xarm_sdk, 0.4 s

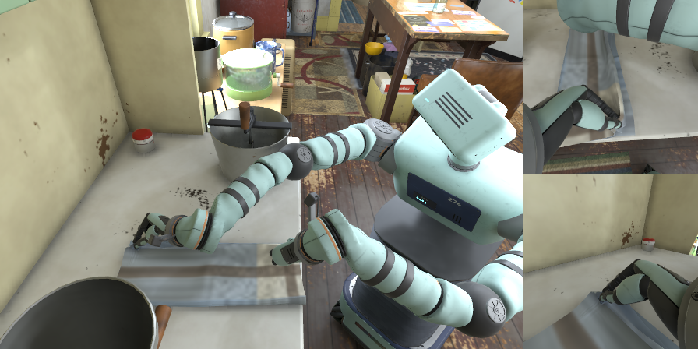R 835 -386 27, 65 -31 -70, -30 -94 14, 0, tips 13 34 106, 14 45 106, 5 38 54. L 591 -148 30, -55 -35 -75, -82 39 42, 0, tips 11 -33 106, 14 -43 106, 5 -38 54. Camera 928 145 625, -50 -57 -65, -76 65 1
right.set_servo_cartesian([835.4, -385.8, 27.0, 168.6, -44.5, -9.4])
right.set_gripper_position(0)
right.move_thumb(12.7, 33.8, 105.6)
right.move_index(14.2, 44.7, 105.8)
right.move_middle(5.3, 37.8, 53.6)
left.set_servo_cartesian([591.3, -147.8, 30.4, 150.7, -30.3, -99.4])
left.set_gripper_position(0)
left.move_thumb(10.9, -32.7, 105.7)
left.move_index(13.9, -43.4, 105.6)
left.move_middle(5.5, -37.6, 53.8)

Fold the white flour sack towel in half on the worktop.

right.set_servo_cartesian([833.4, -387.5, 20.5, 168.7, -44.1, -10.4])
right.move_thumb(13.3, 44.6, 101.5)
right.move_index(15.6, 33.2, 101.7)
right.move_middle(5.3, 37.8, 53.7)
left.set_servo_cartesian([594.1, -147.6, 20.7, 151.0, -30.1, -99.5])
left.set_gripper_position(6)
left.move_thumb(13.6, -46.5, 101.4)
left.move_index(15.8, -32.0, 101.7)
left.move_middle(5.5, -37.1, 53.2)
